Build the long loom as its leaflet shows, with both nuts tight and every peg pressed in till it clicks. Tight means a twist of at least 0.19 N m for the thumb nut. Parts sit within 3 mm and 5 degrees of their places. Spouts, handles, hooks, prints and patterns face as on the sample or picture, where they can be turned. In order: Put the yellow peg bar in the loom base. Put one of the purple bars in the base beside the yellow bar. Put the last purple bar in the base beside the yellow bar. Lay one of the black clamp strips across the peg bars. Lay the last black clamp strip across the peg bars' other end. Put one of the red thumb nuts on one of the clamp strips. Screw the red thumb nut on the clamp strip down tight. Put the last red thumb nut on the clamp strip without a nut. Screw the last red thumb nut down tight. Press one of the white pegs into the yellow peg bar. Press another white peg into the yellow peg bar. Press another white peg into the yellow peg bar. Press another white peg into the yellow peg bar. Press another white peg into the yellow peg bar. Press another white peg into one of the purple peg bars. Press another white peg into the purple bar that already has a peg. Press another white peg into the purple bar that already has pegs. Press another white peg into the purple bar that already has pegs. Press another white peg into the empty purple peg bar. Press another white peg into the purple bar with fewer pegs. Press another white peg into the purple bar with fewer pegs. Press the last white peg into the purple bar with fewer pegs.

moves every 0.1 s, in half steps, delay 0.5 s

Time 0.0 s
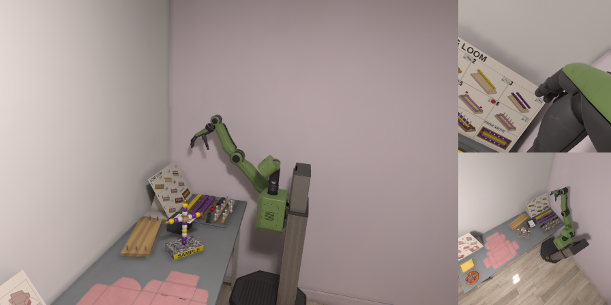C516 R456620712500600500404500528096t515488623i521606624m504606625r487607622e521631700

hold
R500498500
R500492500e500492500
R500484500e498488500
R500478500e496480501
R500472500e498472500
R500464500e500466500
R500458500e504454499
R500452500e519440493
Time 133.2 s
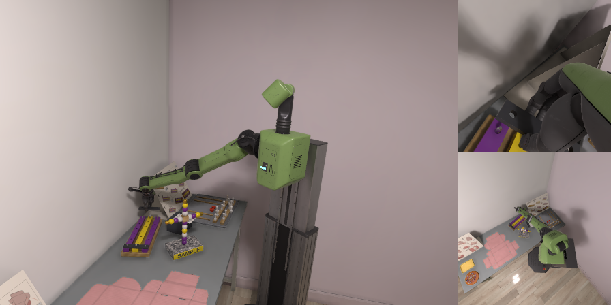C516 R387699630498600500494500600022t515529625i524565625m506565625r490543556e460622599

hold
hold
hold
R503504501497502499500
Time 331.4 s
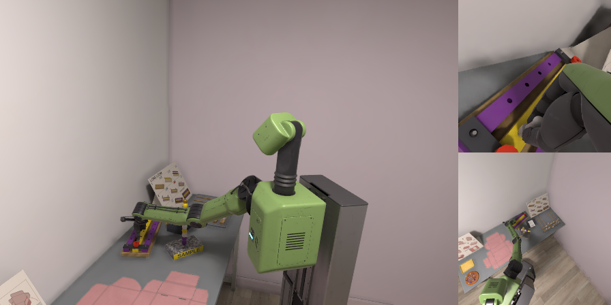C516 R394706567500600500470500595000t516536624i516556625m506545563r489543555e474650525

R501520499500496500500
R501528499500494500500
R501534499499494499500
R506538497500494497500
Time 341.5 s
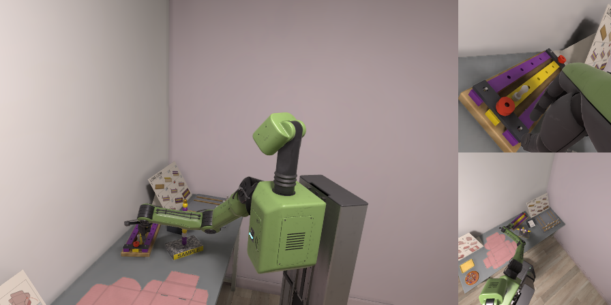C516 R408696546502600508463494593009t515529624i515564625m506544574r490541566e490659529

R590506425493474496500
R583506433491476497500
R569504444491480497500
R549504458493486496500
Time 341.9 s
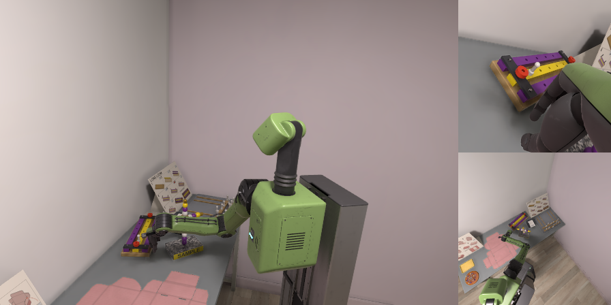C516 R425696527499600509445492583009t515529624i515564625m506544574r490541566e506665532

R528504474494492497500
R511504489
hold
hold
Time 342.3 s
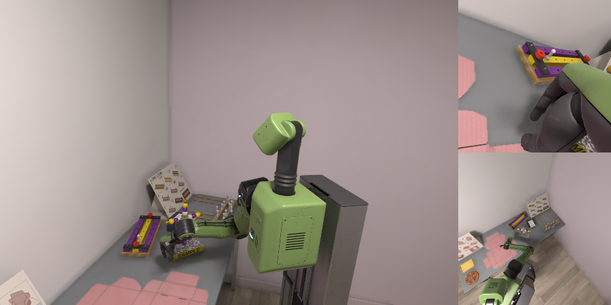C516 R444696511499600504429496571009t515529624i515564625m506544574r490541566e522666534

hold
hold
hold
hold
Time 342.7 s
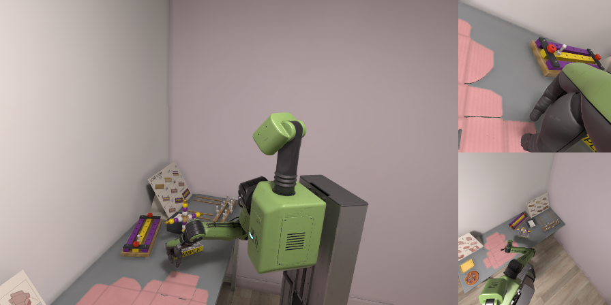C516 R452696505500600500425500566009t515529624i515564625m506544574r490541566e528667534

hold
R500498500 B500500502
B498500508
B495500517
B492500528
B490500537
R500500500500498500500 B487499546
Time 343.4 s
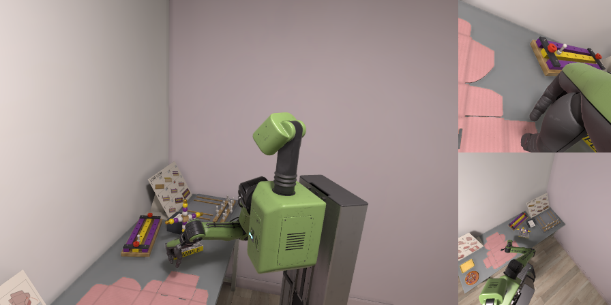C516 R452697505500600500425500566009t515529624i515564625m506544574r490541566e528667533

R499500498 B485499553
B483499559
B482499565
B480499571
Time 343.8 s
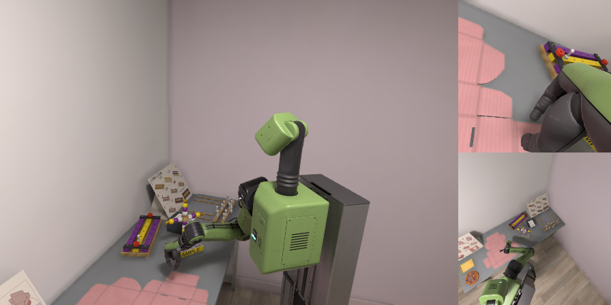C516 R450696499500600500421500561009t515529624i515564625m506544574r490541566e525667532

B479499575
B478498578
B478498580
B477498580
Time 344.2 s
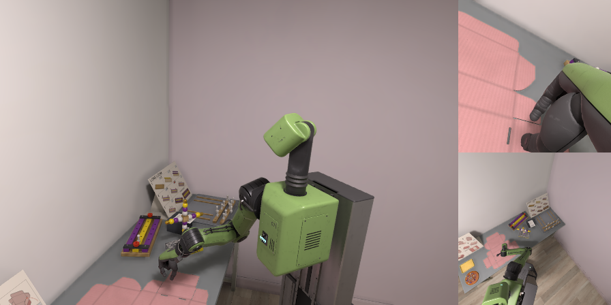C516 R449696483500600500411500546009t515529624i515564625m506544574r490541566e518667529

B477498578
B478498576
B480498573
B481498569
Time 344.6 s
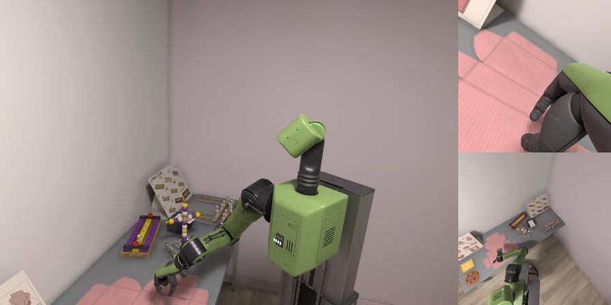C516 R452696460500600500403500524009t515529624i515564625m506544574r490541566e508667521

B482499563
B484499556
B486499551
B488499544
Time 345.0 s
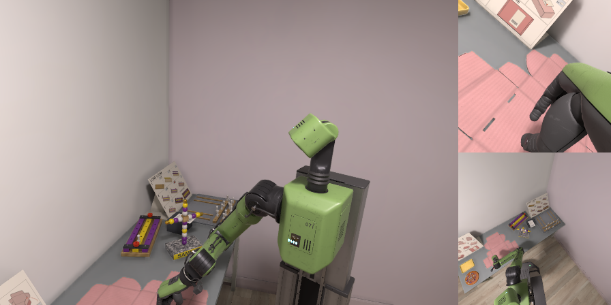C516 R460696439500600500400500500009t515529624i515564625m506544574r490541566e500667511

B490499534
B493499524
R500500502 B496499515
R500500502 B498499507
